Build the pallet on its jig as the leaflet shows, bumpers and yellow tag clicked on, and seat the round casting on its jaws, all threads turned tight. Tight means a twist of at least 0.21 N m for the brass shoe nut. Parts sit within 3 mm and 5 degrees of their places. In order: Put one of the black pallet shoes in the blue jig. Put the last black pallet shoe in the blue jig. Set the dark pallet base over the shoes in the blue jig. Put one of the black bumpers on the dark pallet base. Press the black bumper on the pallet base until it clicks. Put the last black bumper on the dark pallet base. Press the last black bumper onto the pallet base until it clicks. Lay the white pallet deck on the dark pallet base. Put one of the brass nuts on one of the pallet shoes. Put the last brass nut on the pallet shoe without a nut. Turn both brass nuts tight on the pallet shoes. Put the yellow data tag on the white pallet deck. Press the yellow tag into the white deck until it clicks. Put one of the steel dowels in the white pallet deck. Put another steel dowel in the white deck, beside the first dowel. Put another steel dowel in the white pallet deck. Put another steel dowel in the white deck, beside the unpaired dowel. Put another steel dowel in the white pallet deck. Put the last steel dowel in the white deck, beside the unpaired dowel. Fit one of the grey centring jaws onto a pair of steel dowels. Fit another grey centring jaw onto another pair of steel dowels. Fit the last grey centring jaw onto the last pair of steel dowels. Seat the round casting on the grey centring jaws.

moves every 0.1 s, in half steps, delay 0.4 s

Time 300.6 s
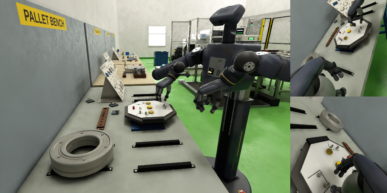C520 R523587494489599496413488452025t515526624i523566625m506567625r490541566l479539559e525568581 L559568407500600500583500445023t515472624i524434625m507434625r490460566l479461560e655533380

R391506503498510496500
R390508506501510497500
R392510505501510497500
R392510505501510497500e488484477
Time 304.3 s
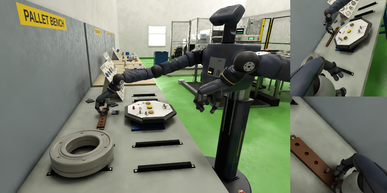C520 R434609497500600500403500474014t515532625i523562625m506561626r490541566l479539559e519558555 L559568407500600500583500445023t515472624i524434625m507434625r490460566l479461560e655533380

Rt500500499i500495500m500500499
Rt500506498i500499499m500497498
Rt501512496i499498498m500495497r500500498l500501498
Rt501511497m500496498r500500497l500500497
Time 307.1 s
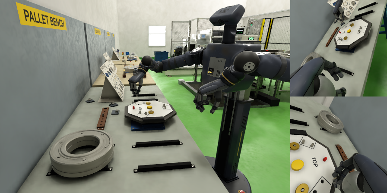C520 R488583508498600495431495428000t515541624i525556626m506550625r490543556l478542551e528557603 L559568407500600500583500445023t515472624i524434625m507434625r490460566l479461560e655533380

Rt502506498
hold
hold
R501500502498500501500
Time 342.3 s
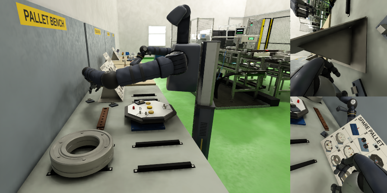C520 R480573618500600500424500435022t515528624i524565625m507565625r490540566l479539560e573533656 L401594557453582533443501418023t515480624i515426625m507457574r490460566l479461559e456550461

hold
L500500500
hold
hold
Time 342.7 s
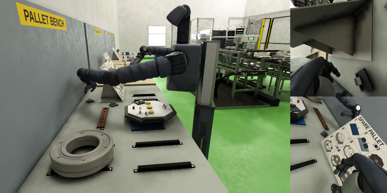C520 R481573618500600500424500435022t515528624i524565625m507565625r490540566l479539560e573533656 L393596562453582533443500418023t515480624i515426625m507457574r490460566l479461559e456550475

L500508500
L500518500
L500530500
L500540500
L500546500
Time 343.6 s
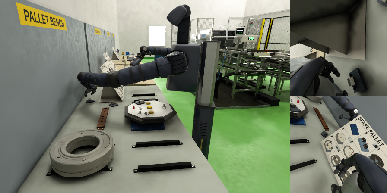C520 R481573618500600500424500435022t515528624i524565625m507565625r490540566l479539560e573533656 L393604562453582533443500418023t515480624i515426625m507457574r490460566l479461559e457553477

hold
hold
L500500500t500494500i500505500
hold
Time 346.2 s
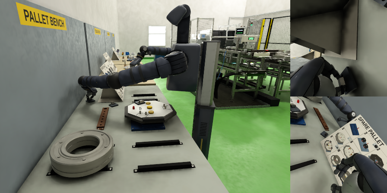C520 R480573618500600500424500435022t515528624i524565625m507565625r490540566l479539560e573533656 L393609562453582533442499418004t516466623i515438625m507456565r490460558l479460552e458555479

L573464428495522494500r500498499
L575468427495526494500
L575470427495528496500
L574474425495530496500
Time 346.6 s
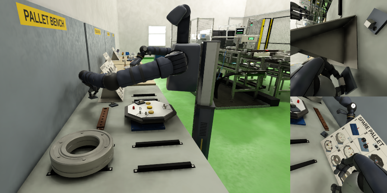C520 R480573618500600500424500435022t515528624i524565625m507565625r490540566l479539560e573533656 L403599552457583535435498424005t516466623i516438625m507455563r490459557l478459551e456553463

L574476425495532494500e519486433
L574476425495532494500e521484437
L574478425497534495500e525490440
L576480426500534496500e527490440
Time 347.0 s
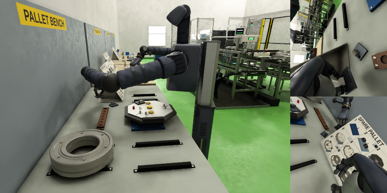C520 R480573618500600500424500435022t515528624i524565625m507565625r490540566l479539560e573533656 L420592537467586539421497438005t516466623i516438625m507455563r490457556l478458551e458549443

L575480424500534496500
L574480425500536496500
L574482425501536497500
L574482425503534496500
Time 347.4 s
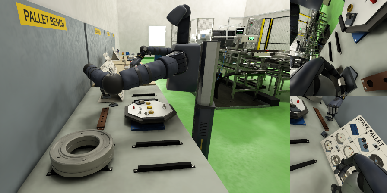C520 R480573618500600500424500435022t515528624i524565625m507565625r490540566l479539560e573533656 L437588521479588544409499459005t516466623i516438625m507455563r490457556l478458551e464547429

L575482424504532498500e542484446
L575484424504532498500e547480444
L575486424505532497500
L575488424505530497500
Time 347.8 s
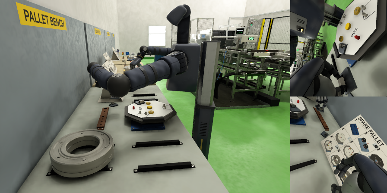C520 R480573618500600500424500435022t515528624i524565625m507565625r490540566l479539560e573533656 L454584504492587548401500484005t516466623i516438625m507455563r490457556l478458551e471545416

L575490424506526499500
L576496426506524499500
L576502426506524499500
L567512433506520499500
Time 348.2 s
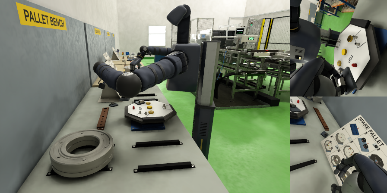C520 R480573618500600500424500435022t515528624i524565625m507565625r490540566l479539560e573533656 L471580488504586551400501507005t516466623i516438625m507455563r490457556l478458551e482542403

L552526448504514498500
L532534467504510498500
L514530484
L503520494
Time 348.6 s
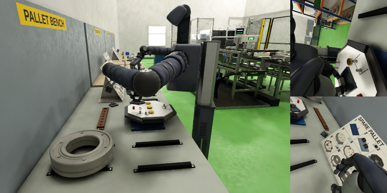C520 R481573618500600500424500435022t515528624i524565625m507565625r490540566l479539560e573533656 L488580472513583554403500524005t516466623i516438625m507455563r490457556l478458551e498537392

L501510497
hold
hold
hold
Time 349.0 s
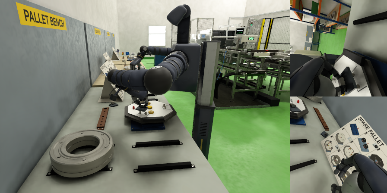C520 R480573618500600500424500435022t515528624i524565625m507565625r490540566l479539560e573533656 L494587466517582555405500530005t516466623i516438625m507455563r490457556l478458551e508534388

L499500503497500499500
L500502504496500500500
L502506504494500501500
L502512504496500500500
L502516504497500499500
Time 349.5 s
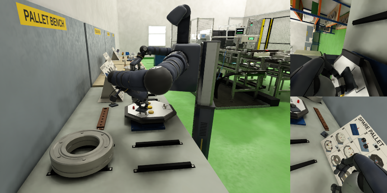C520 R481573618500600500424500435022t515528624i524565625m507565625r490540566l479539560e573533656 L495587466517582555405500530005t516466623i516438625m507455563r490457556l478458551e508534388

L500518500
L499514498
L499514498t504462480i509543473
hold
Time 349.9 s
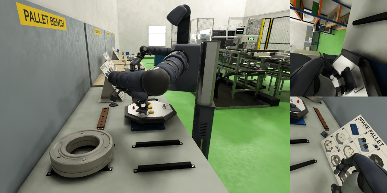C520 R481573618500600500424500435022t515528624i524565625m507565625r490540566l479539560e573533656 L495589466517584552405501530005t516466623i516438625m507455563r490457556l478458551e506535388

hold
Lt509466482i509546472
hold
hold
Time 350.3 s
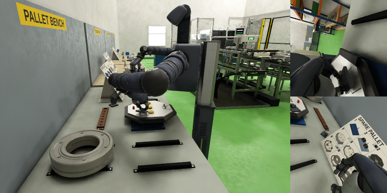C520 R481573618500600500424500435022t515528624i524565625m507565625r490540566l479539560e573533656 L495592466517584551405501530004t513465623i516437625m507455563r490457556l478458551e505536389

hold
Lt510467483
hold
hold
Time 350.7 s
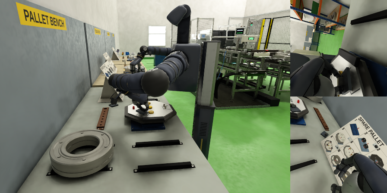C520 R481573618500600500424500435022t515528624i524565625m507565625r490540566l479539560e573533656 L495592466517584552405501530003t511463622i516435626m507455563r490457556l478458551e505536389

hold
Lt511467483i510547472
hold
hold
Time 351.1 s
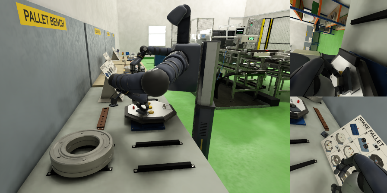C520 R481573618500600500424500435022t515528624i524565625m507565625r490540566l479539560e573533656 L495592466517584552405501530003t511463622i516435626m507455563r490457556l478458551e505536389

hold
hold
L502492499
L502484499
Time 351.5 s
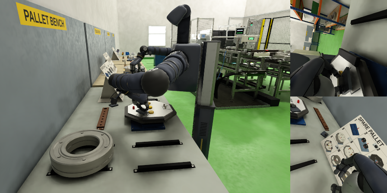C520 R481573618500600500424500435022t515528624i524565625m507565625r490540566l479539560e573533656 L495592466517584552405501530003t513463622i515435626m507455563r490457556l478458551e505536389

L500478500
L500474500
L500480500t501466482
hold
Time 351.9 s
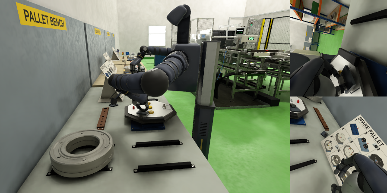C520 R481573618500600500424500435022t515528624i524565625m507565625r490540566l479539560e573533656 L495592466517584552405501530004t518464623i515436625m507455563r490457556l478458551e505536389

L500498500
Lt498467483
hold
hold
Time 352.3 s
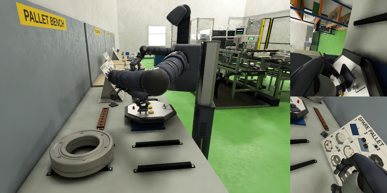C520 R481573618500600500424500435022t515528624i524565625m507565625r490540566l479539560e573533656 L495587467517584552405501530003t521463623i515436625m507455563r490457556l478458551e506535388

L500498500500502500500
L500500500501504502500
L500500500504506503500
L500500500505508502500t497467483i510547471
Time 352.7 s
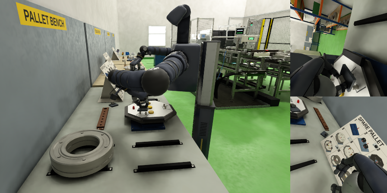C520 R480573618500600500424500435022t515528624i524565625m507565625r490540566l479539560e573533656 L495587467517584552405501530003t520463623i515436625m507455563r490457556l478458551e506535388

L500500500505510502500
L498500501504510503500
L498500501503510501500
L500500500504510503500
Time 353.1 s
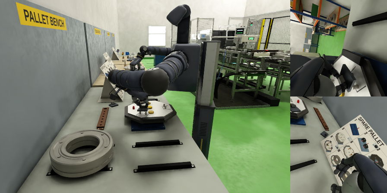C520 R480573618500600500424500435022t515528624i524565625m507565625r490540566l479539560e573533656 L495587467518583553406500533003t520463623i515436625m507455563r490457556l478458551e505535389

L500500500504510503500
L500500500505510502500
L500500500505510502500t506467483
L500500500504510503500
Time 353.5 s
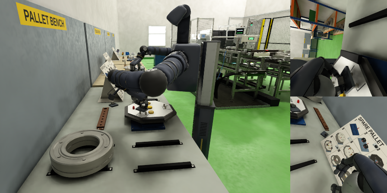C520 R480573618500600500424500435022t515528624i524565625m507565625r490540566l479539560e573533656 L495587467521582554409497540004t514464623i515436625m507455563r490457556l478458551e504536389

L498502501504510503500
L499502503504510503500
L501502502503508501500
L500506500503506501500
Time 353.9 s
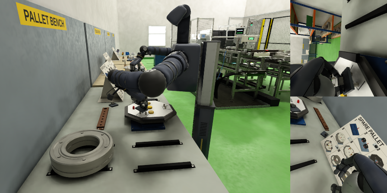C520 R481573618500600500424500435022t515528624i524565625m507565625r490540566l479539560e573533656 L495587467524580555412494547003t513464623i516436625m507455563r490457556l478458551e503536390

L499512498503504501500
L500516500
L500516500
L500516500t505465482i510546472
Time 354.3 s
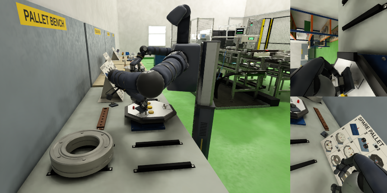C520 R480573618500600500424500435022t515528624i524565625m507565625r490540566l479539560e573533656 L495588467527579555416492553004t513464623i516436625m507455563r490457556l478458551e501537390

L500516500
Lt506461478i509542476
L499514498
hold
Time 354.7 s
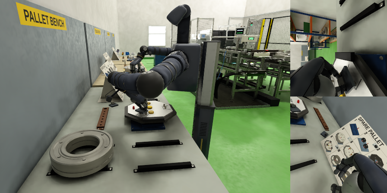C520 R481573618500600500424500435022t515528624i524565625m507565625r490540566l479539560e573533656 L495590467528578556416491554005t515466624i515437625m507455563r490457556l478458551e501538391

hold
L500506500
L500496500
L500486500
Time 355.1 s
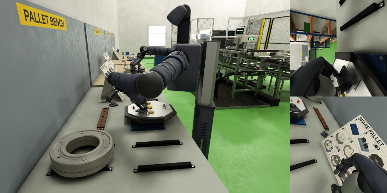C520 R481574618500600500424500435022t515528624i524565625m507565625r490540566l479539560e573533656 L495591467528578555416492554005t516466624i515437625m507455563r490457556l478458551e501538391

L501478502
L503480501t504463479i510544474
L502490499
hold
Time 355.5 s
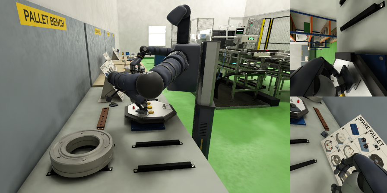C520 R480573618500600500424500435022t515528624i524565625m507565625r490540566l479539560e573533656 L494590467528578555416492554004t517464623i515436625m507455563r490457556l478458551e501538391

hold
L500500500500498500500
L500500500499496498500
L499500498500494496500
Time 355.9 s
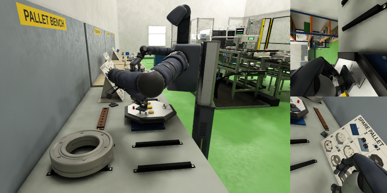C520 R481573618500600500424500435022t515528624i524565625m507565625r490540566l479539560e573533656 L495587467527579556416491554004t517464623i515436625m507455563r490457556l478458551e502537390

L496502497500492496500
L496504497498490496500t503464480
L499506498498492496500
L500512500498494496500
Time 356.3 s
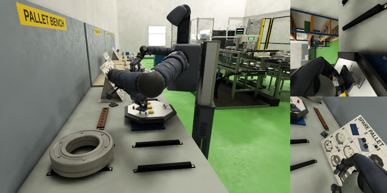C520 R481573618500600500424500435022t515528624i524565625m507565625r490540566l479539560e573533656 L495587467527578556415492552004t517464623i515436625m507455563r490457556l478458551e502537390

L500516500
L500518500
L500518500
L500514500
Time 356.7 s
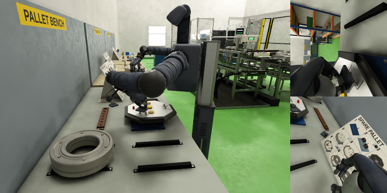C520 R480573618500600500424500435022t515528624i524565625m507565625r490540566l479539560e573533656 L494588467526578557412495547004t517464623i515436625m507455563r490457556l478458551e503537390

L500512500
Lt508467482i510546473
hold
hold
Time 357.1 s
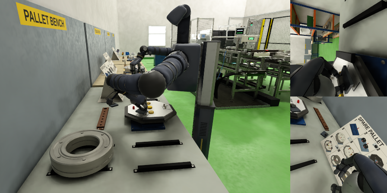C520 R481573618500600500424500435022t515528624i524565625m507565625r490540566l479539560e573533656 L494591467526578557411496546003t513463622i515435625m507455563r490457556l478458551e503538390

hold
Lt511467483
L496502502
L496494502
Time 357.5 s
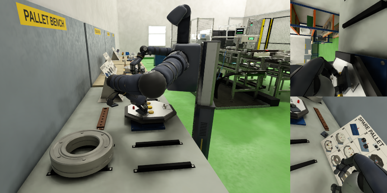C520 R481573618500600500424500435022t515528624i524565625m507565625r490540566l479539560e573533656 L494592466526578557411496546002t511462622i515434625m507455563r490457556l478458551e503538390

L498484501
L500476500
L502476499
L502486499
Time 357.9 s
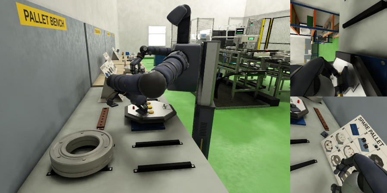C520 R481573618500600500424500435022t515528624i524565625m507565625r490540566l479539560e573533656 L494592466526578557411496546002t512462622i515435625m507455563r490457556l478458551e503538390

hold
hold
hold
L500500500502502499500
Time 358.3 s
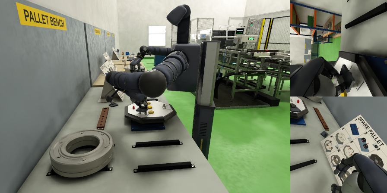C520 R481573618500600500424500435022t515528624i524565625m507565625r490540566l479539560e573533656 L494587466526578557411496546003t518463623i515435625m507455563r490457556l478458551e503537389

L500500500503504501500t501467482
L498500501501508502500
L498502501501510502500
L498506501501508502500e490498503
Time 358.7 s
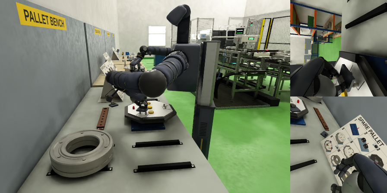C520 R480573618500600500424500435022t515528624i524565625m507565625r490540566l479539560e573533656 L494587466526578557411496546003t519463623i515435625m507455563r490457556l478458551e503537389

L498510501501508502500
L500514500
L503518501
L500516500
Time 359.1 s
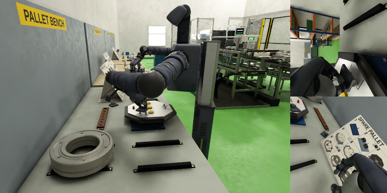C520 R480573618500600500424500435022t515528624i524565625m507565625r490540566l479539560e573533656 L494588466529577557414494551003t518463623i515435625m507455563r490457556l478458551e502538390

L500512500
L500506500
Lt500467482i510547472
hold
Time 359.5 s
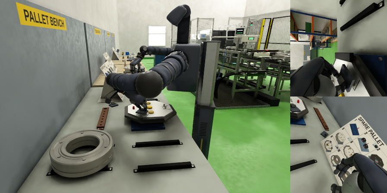C520 R481573618500600500424500435022t515528624i524565625m507565625r490540566l479539560e573533656 L494591467530577556416493554003t518463623i515435625m507455563r490457556l478458551e500538391

hold
Li510546473
hold
L500502500t500482493i505526491
